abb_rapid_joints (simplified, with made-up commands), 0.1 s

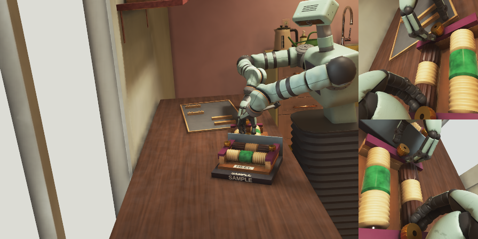R joints 93 26 -74 106 78 -80 81, 429 118 71, 0 -1 -100, 68 73 -1, 37, tips 13 14 104, 20 63 105, 5 64 105. L joints 96 99 -100 121 121 -38 -14, 444 286 70, -1 1 -100, -60 80 1, 37, tips 13 -15 104, 20 -64 105, 6 -64 105. Torso joints 211. Base. Camera 610 1730 625, 7 -95 -31, -100 -5 -8
T_ROB_R: MoveAbsJ [92.8,26.4,-74.3,106.5,77.5,-80.0,80.9], v10, fine, tool0;
T_ROB_R: g_MoveTo 36.7;
T_ROB_R: Set_thumb [12.6,14.3,104.2];
T_ROB_R: Set_index [20.3,63.5,104.9];
T_ROB_R: Set_middle [5.4,63.8,104.6];
T_ROB_L: MoveAbsJ [96.1,98.5,-100.4,120.6,121.2,-38.2,-14.3], v10, fine, tool0;
T_ROB_L: g_MoveTo 36.5;
T_ROB_L: Set_thumb [12.8,-14.6,104.5];
T_ROB_L: Set_index [20.4,-63.8,105.4];
T_ROB_L: Set_middle [5.6,-63.6,105.2];
Set_torso [210.6];
Set_base [0.0,0.0,0.0];

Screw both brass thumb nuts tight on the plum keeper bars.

T_ROB_R: MoveAbsJ [89.9,28.2,-71.3,102.6,85.3,-69.0,49.0], v200, fine, tool0;
T_ROB_R: g_MoveTo 36.2;
T_ROB_R: Set_thumb [12.9,13.8,104.3];
T_ROB_R: Set_index [20.2,63.0,104.9];
T_ROB_R: Set_middle [5.4,63.5,104.5];
T_ROB_L: MoveAbsJ [98.7,100.1,-102.9,127.9,90.3,-37.1,30.3], v300, fine, tool0;
T_ROB_L: Set_thumb [12.6,-14.3,104.5];
T_ROB_L: Set_index [20.4,-63.9,105.4];
T_ROB_L: Set_middle [5.6,-63.9,105.2];
